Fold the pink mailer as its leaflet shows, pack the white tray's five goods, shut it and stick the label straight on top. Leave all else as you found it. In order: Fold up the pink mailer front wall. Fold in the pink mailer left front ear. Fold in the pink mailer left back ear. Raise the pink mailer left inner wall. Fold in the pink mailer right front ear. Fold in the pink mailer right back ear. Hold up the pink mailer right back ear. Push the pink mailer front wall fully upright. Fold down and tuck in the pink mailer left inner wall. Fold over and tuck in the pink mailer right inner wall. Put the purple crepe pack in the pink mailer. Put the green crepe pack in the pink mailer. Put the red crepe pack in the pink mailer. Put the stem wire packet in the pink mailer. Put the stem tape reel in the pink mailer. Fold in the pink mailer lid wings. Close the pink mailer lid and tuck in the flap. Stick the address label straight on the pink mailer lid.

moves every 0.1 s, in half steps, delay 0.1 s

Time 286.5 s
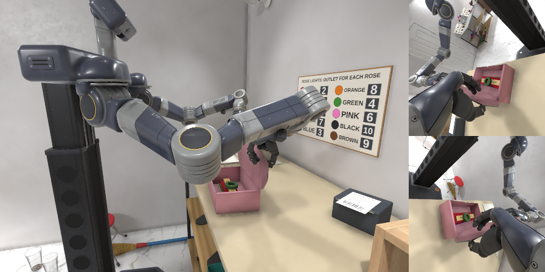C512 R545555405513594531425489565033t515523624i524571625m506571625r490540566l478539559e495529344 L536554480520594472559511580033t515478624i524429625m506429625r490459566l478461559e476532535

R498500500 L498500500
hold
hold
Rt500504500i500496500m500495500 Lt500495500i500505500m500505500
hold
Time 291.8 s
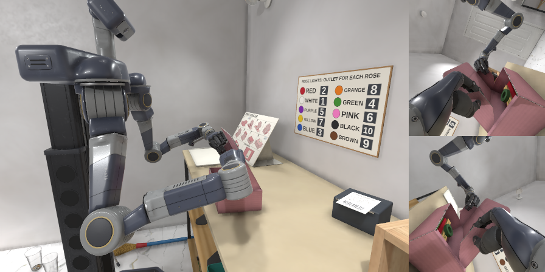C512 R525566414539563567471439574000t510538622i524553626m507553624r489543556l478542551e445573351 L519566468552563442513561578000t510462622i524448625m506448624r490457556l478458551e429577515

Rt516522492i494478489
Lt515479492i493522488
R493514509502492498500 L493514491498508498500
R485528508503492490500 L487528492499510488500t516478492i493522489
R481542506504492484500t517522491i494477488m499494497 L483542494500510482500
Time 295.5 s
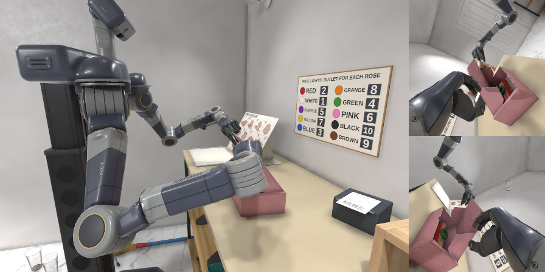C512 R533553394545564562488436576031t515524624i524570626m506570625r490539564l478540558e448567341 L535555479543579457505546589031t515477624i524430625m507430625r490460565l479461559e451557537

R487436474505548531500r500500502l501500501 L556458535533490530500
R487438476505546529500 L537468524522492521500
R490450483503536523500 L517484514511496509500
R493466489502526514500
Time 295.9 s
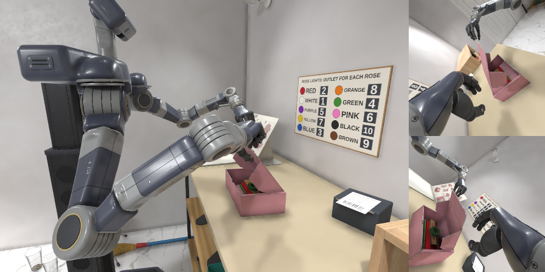C512 R532539388549574546529437571031t515524624i524570626m506570625r490540566l479539560e441564336 L548547487524595480491523597031t515477624i524430625m507430625r490460566l478461560e469534542

R496482496503514508500
hold
R498498500500500500500
R498500500
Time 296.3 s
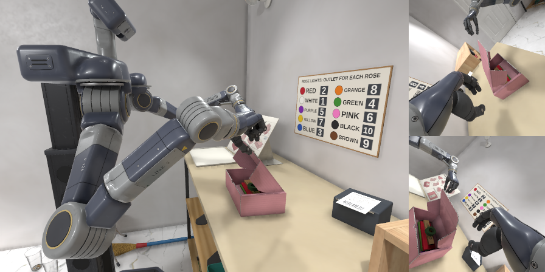C512 R531535386548577541543438566031t515524624i524570626m506570625r490540566l479539560e441561333 L548546488523595482490521597031t515477624i524430625m507430625r490460566l478461560e470532541

R498500504500502500500t500504500i500495500m500496500e498496496 L500500498t500505500i500495500m500495500
R494498517502512500500t501507499i499496499m500497499r500501499l500500499 L510506483504500502500t500513500i500487500m500487500
R488494535504522502500t500503500i500496500m500497500r500501500l500499500 L522512462507502507500t500520500i500480500m500480500e535476478
R484492551508534503500t501508498i499495499m500496499r500500499l500500499 L535520444511504509500t500518500i500482500m500482500
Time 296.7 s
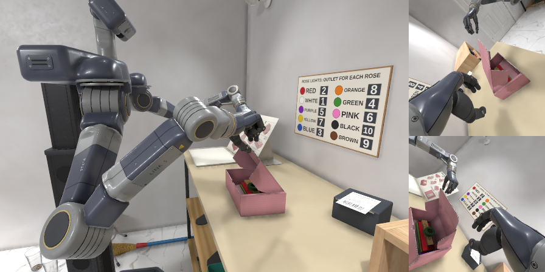C512 R531535388550577539545438564024t515527624i524567625m506567625r490540566l479539560e440561333 L550547487523596482490520597042t515482624i524425626m507424625r490460566l478461560e471532540

R483490558508540503500t500499500i500501500m500501500r500500501l500500501e498512514 L544524431513504510500
R483488562508540503500i500501500m500501500l500501500e522512519 L545528427513502510500
R483488560508540503500t499496501m500501501l500500501e549522534 L540532430511502509500
R485490559510540503500e571526548 L536534434511502507500
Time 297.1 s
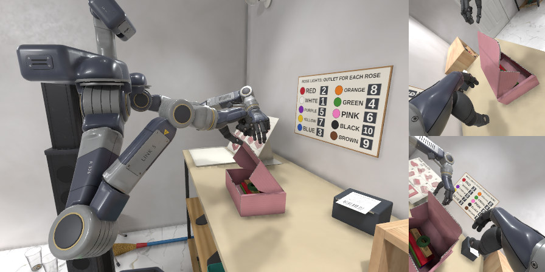C512 R528533401558577527564437544022t515529624i523566625m506566625r490540566l479539560e440564337 L559553471513599491491510599078t515500624i524407626m507407625r490460566l478461560e483525529

R487492563508538503500e595516551 L527538437509502505500
R490496569506536503500l500500499e618492542 L521546440506502503500
R494500574506530501500e620478546 L514554443
R501506577504518498500e592488559 L509562443502500500500
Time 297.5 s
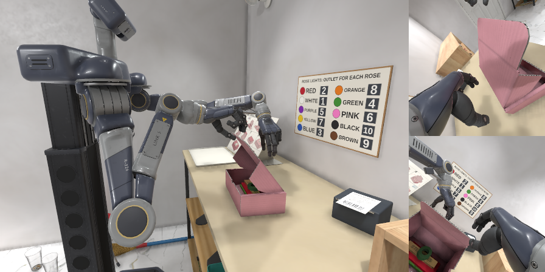C512 R525532413561577517574437524023t515528624i524566625m506566626r490540567l479539560e460567347 L565561459509600497493504600078t515500624i524407626m507406625r490460566l478461560e492522515

R504514573e560498557 L504560448
R503514559e536498540 L501548458
R502510538500500498500e519498524 L499532472
R500504518
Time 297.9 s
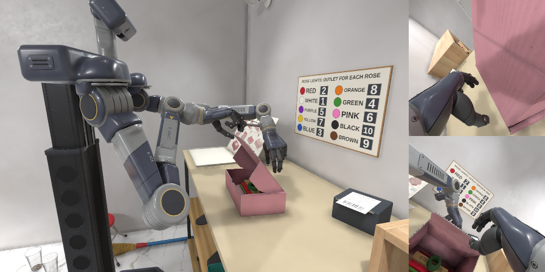C512 R526535429563577514575436516023t515528624i524566625m506566626r490540567l479539559e475565358 L567575447508600498493503600078t515500624i524407626m507406625r490460566l478461560e494526505

hold
hold
hold
R506510501 L498510500
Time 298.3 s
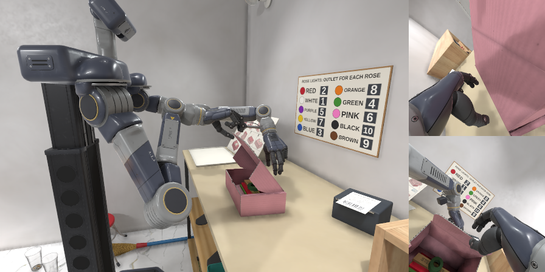C512 R527535430563576514575435516023t515528624i524566625m506566626r490540567l479539559e476565360 L567576447509600498493503600078t515500624i524407626m507406625r490460566l478461560e494527504

R516522502 L498522500
R522530502500502500500 L498526500
R524530503 L498522500
R520526504 L498520500500502500500
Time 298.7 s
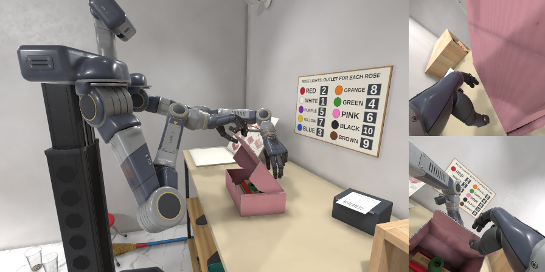C512 R531540431563577513575436516023t515528624i524566625m506566626r490540567l479539559e472567359 L567580446509600498493503600078t515500624i524407626m507406625r490460566l478461560e493529503

R514520504 L498520500
R506512503 L496512500
hold
hold
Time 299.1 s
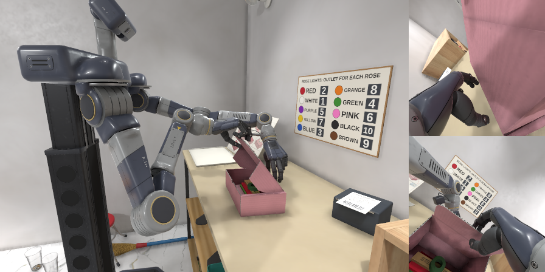C512 R534544431563577513575436516023t515528624i524566625m506566626r490540567l479539559e468569358 L568584446509600498494503600078t515500624i524407626m507406625r490460566l478461560e493530501

R498498500
hold
Rt500505500i500496500m500494500
hold
Rt500505500i500496500m500494500
Rt500504500i500495500m500494500
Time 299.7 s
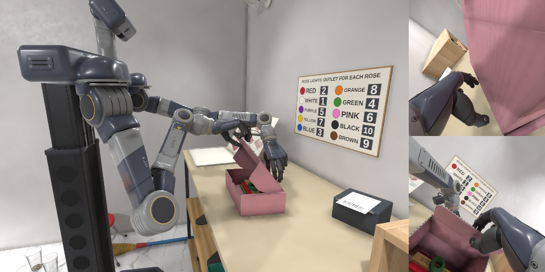C512 R534544431563576513575436516016t515531624i524563625m506561626r490540567l479539559e468569358 L568584446509600498493503600078t515500624i524407626m507406625r490460566l478461560e493530501

Rt500504500m500494500
Rt500504500i500495500m500494500
Rt500504500i500495500m500494499
Rt500505500i500495500
